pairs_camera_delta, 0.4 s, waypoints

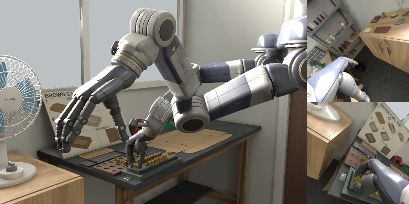R -61 221 1070, -1 99 13, -69 -10 72, 14, tips 11 34 123, 23 59 124, 5 65 124, -10 41 57, -22 41 52. L -107 68 555, -1 99 13, 85 -6 52, 96, tips 15 12 123, 21 -106 124, 4 -106 125, -13 -107 122, -28 -104 102. Base. Camera 406, 1 -99 -13

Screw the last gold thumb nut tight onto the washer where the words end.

R: position x=+0 y=-1 z=+3 rotation rx=+0.5 ry=+6.0 rz=+0.8 grip=-14 thumb thumb_x=+11 thumb_y=+33 thumb_z=-16 index index_x=-3 index_y=-12 index_z=-5 middle middle_x=+0 middle_y=-18 middle_z=-8 ring ring_x=+0 ring_y=+2 ring_z=-1 little little_x=+0 little_y=+1 little_z=-1 | L: position x=+0 y=+0 z=+0
